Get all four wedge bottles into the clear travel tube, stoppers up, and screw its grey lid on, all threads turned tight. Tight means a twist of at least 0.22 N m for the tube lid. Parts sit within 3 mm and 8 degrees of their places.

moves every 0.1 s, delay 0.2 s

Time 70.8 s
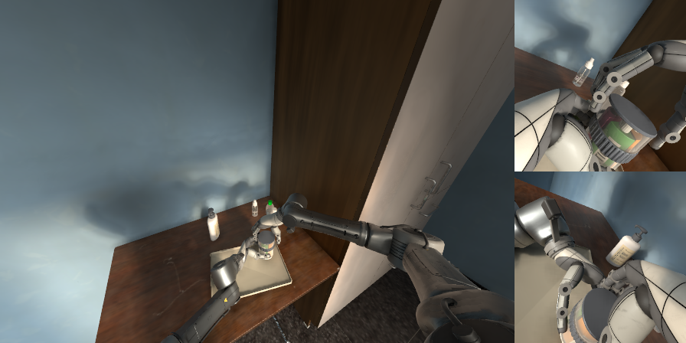C529 R512663383502600498401502514082t511502634i525600635m506600635r488600631e602600326 L511677384591534522523500403061t512488634i525412635m507410635r489412631e440638270

R499496500499451500500 Lt500461491
R499497500499450500500 Lt500460491
R499497500499450500500 Lt500460491
R499498499499454500500t500502500i500498500m500497500r500497500 Lt500461491
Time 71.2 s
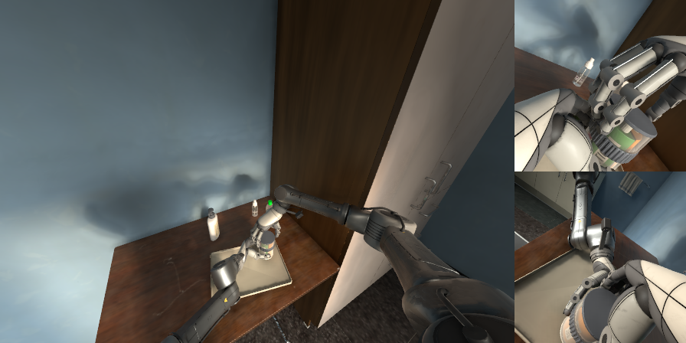C529 R513662384502600500417502444082t511502634i525600635m506600635r488600631e586596336 L511677384591534522524500403061t512488634i525412635m507410635r489412631e440638270

R499497499500463499500t501505500i500494500m500494500r500493500 Lt500461491
R499497499500474499500t501508500i500491500m500491500r500490500 Lt500461491
R499498499500487499500t502510500i500490500m500495500r500495500 Lt500460491
R500499499500497499500t500504500i500498500m501499499 Lt500461491
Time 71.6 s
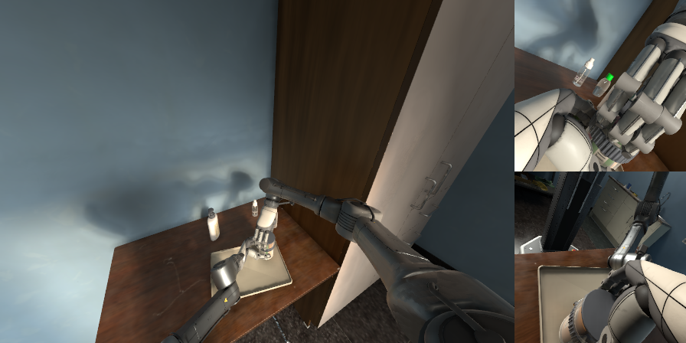C530 R513662384502600500458501409072t511507634i525595635m506596636r488593631e572594342 L511677384591534522523500403061t512488634i525412635m507410635r489412631e440638270

R500498499500501499500t500518499i499492500m500496499 Lt500461491
R500498499500506499500t502532496i499483499m500491499 Lt500461491
R499499498500515500500t502536494i499480499m500488499 Lt500460491
R500498497500526500500t503538492i498475497m500483498r500499500 Lt500460491
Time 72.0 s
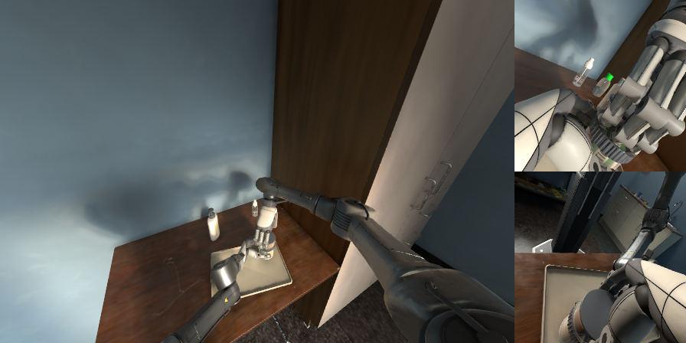C530 R513662384503600500458501409067t512511634i525594635m506595635r488592631e571594342 L511677384591534522523500403061t512488634i525412635m507411635r489412631e440638270

R500499496500536500500t502537492i498475497r500496500e534504489 Lt500461491
R500499497500544500500t502537492r500495500 Lt500461491
R500499497500547501500t502537492 Lt500461491
R499499497501547501500t502535493i498477497m500484498r500495500 Lt500460491
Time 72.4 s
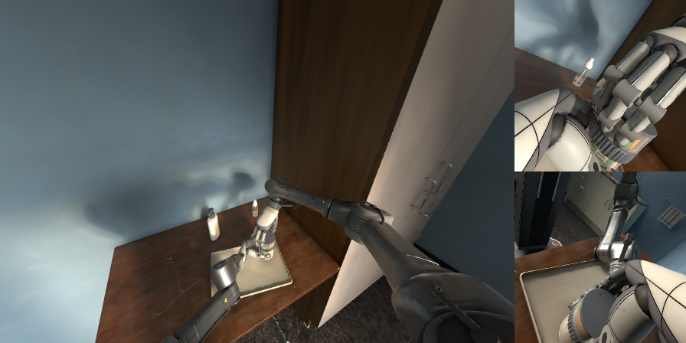C530 R512662384504600499420502440066t512512634i526593636m506595635r488589631e584596337 L511676384591534522523500403061t512488634i525412635m507411635r489412631e440638270

R499499497501547500500t502532494i498479498m500485498 Lt500461491
R499499497501547500500t501530495i498480498m500486498 Lt500461491
R499500497501547501500t501528495i498482498m500487498 Lt500461491
R498499497501547501500t501527496i498483499 Lt500461491
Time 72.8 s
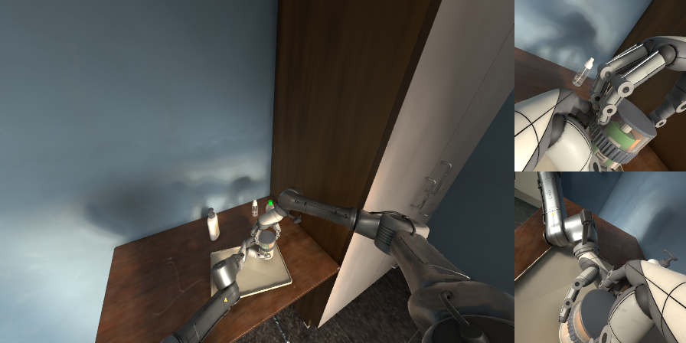C529 R512662383503600497400503506066t512511634i526592635m506594635r488587631e600598328 L511676384591534522523500403061t512488634i525412635m507411635r489412631e440638270

R498499497501547501500t501526496m500488499e505534475 Lt500460491
R498499498501544501500t502535493i498479498m500486498r501496500 Lt500460491
R498499498501536501500t503539492i498476497m500484498 Lt500460491
R498499498501526500500t503539492r501495499 Lt500461491
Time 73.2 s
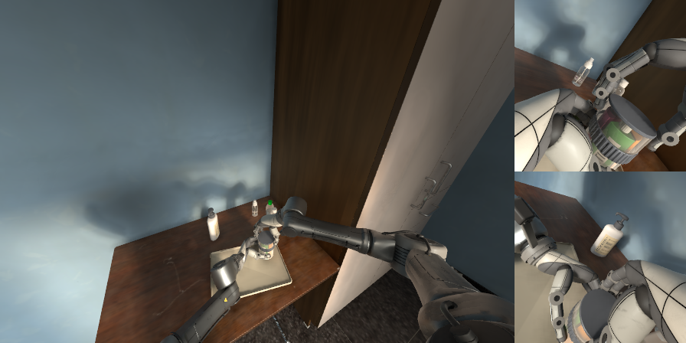C529 R511662383499600497425502567067t512511634i526592636m506594635r488587631e604610318 L511677384591534522523500403061t512489634i525412635m507411635r489412631e439638270

R499498498501513499500t503539492i497476497 Lt500461491
Rt503539492 Lt500461491
Rt503539491 Lt500460491
R499499498500500500500t503539491 Lt500460491
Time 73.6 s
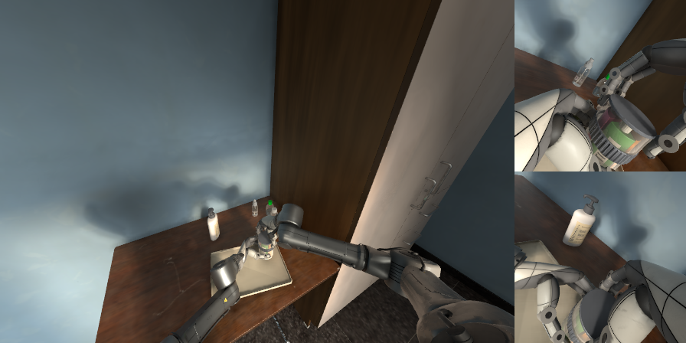C529 R511662383499600498443501582066t512511634i526592636m506594635r489586631e601616315 L511677384591534522523500403061t512489634i525412635m507411635r489412631e440638270

R499499498500505500500t503539491 Lt500461491
R499499499500517500500t503539492 Lt500461491
R499499499500528500500t503539492 Lt500461491
R498499499500533500500t503539492 Lt500461491
R498499499500532499500t503539492 Lt500460491
